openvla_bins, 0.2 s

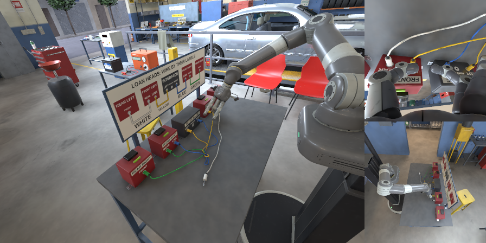R 212 -79 1099, -32 74 59, -41 45 -79, 27, tips 0 -27 158, 30 125 157, 0 23 160, -30 125 157. Base. Camera 679, -8 -81 -58

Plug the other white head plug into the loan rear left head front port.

123 138 95 147 118 111 42 128 128 128 128 128 128 128 128 128 128 128 128 128 128 128
